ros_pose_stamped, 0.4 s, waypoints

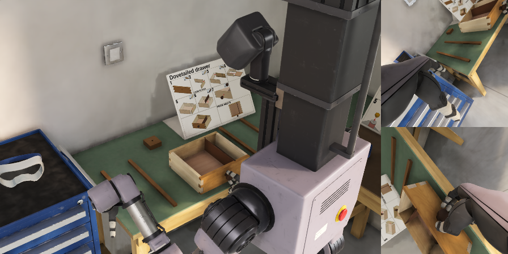R 495 -338 47, 99 -15 -1, -6 -40 -91, 36, tips 15 21 124, 23 72 125, 5 72 125, -11 40 63, -27 38 58. L 531 206 159, 0 0 -100, -82 57 0, 96, tips 15 12 123, 26 -106 124, 5 -106 126, -16 -107 122, -39 -99 105. Base. Camera -457 848 1281, 59 -59 -55, -71 -71 1
right_pose: {position: {x: 0.4948, y: -0.3384, z: 0.0474}, orientation: {x: -0.564, y: 0.429, z: -0.617, w: 0.341}}
right_gripper: {position: 0.0360}
right_thumb: {thumb_x: 0.0153, thumb_y: 0.0210, thumb_z: 0.1240}
right_index: {index_x: 0.0227, index_y: 0.0719, index_z: 0.1254}
right_middle: {middle_x: 0.0050, middle_y: 0.0720, middle_z: 0.1251}
right_ring: {ring_x: -0.0114, ring_y: 0.0400, ring_z: 0.0634}
right_little: {little_x: -0.0271, little_y: 0.0377, little_z: 0.0576}
left_pose: {position: {x: 0.5312, y: 0.2061, z: 0.1589}, orientation: {x: -0.461, y: 0.887, z: 0.000, w: 0.002}}
left_gripper: {position: 0.0960}
left_thumb: {thumb_x: 0.0146, thumb_y: 0.0117, thumb_z: 0.1231}
left_index: {index_x: 0.0259, index_y: -0.1056, index_z: 0.1244}
left_middle: {middle_x: 0.0050, middle_y: -0.1062, middle_z: 0.1256}
left_ring: {ring_x: -0.0161, ring_y: -0.1067, ring_z: 0.1218}
left_little: {little_x: -0.0390, little_y: -0.0987, little_z: 0.1049}
base: {forward: 0.0000, left: 0.0000, turn_left: 0.000}

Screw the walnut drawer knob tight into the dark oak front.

right_pose: {position: {x: 0.4951, y: -0.3353, z: 0.0469}, orientation: {x: -0.683, y: 0.178, z: -0.705, w: 0.075}}
right_gripper: {position: 0.0358}
right_thumb: {thumb_x: 0.0153, thumb_y: 0.0208, thumb_z: 0.1240}
right_index: {index_x: 0.0224, index_y: 0.0720, index_z: 0.1253}
right_middle: {middle_x: 0.0050, middle_y: 0.0721, middle_z: 0.1251}
right_ring: {ring_x: -0.0114, ring_y: 0.0400, ring_z: 0.0657}
right_little: {little_x: -0.0271, little_y: 0.0377, little_z: 0.0596}
left_pose: {position: {x: 0.5311, y: 0.2058, z: 0.1588}, orientation: {x: -0.461, y: 0.887, z: 0.000, w: 0.002}}
left_thumb: {thumb_x: 0.0147, thumb_y: 0.0119, thumb_z: 0.1235}
left_index: {index_x: 0.0260, index_y: -0.1056, index_z: 0.1247}
left_middle: {middle_x: 0.0050, middle_y: -0.1065, middle_z: 0.1257}
left_little: {little_x: -0.0402, little_y: -0.1020, little_z: 0.1027}
base: {forward: 0.0002, left: 0.0000, turn_left: 0.000}
